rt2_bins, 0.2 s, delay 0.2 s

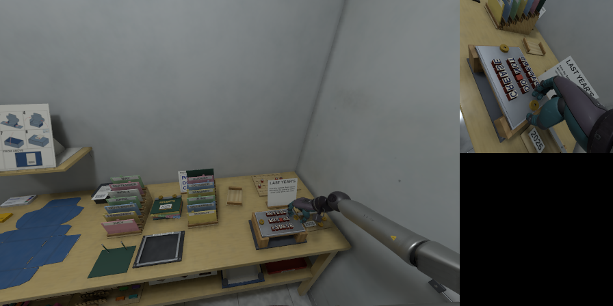R 475 -219 108, 0 0 -100, 80 60 0, 39, tips 15 20 124, 24 74 125, 6 74 126, -10 41 64, -22 40 58. Base. Camera 30 145 786, 84 -6 -54, -7 -100 0

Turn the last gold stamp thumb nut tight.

0 119 128 161 128 128 128 151 128 128 128 128 128 128 128 128 128 128 128 128 129 128 129 128 128 128
